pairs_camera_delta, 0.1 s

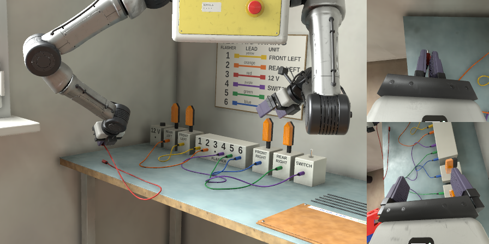R 286 -34 1608, -61 49 62, 72 2 69, 94. L -288 62 1743, -43 43 80, 86 -6 50, 11. Base. Camera 456, 2 -99 -17

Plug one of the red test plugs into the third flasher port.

R: position x=+0 y=+0 z=+0 | L: position x=+30 y=-6 z=+1 rotation rx=+0.3 ry=+8.9 rz=+1.5 grip=-11 | base forward=+0 left=+0 turn_left=+0.0
